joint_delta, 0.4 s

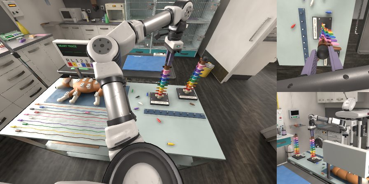R joints -32 119 83 79 62 102 -156, 763 -117 339, -1 0 -100, 97 25 0, 27. Torso joints 634. Base. Camera 250 8 606, 69 7 -72, 10 -100 0

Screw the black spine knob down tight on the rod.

R501495495500505504543473 B500500500
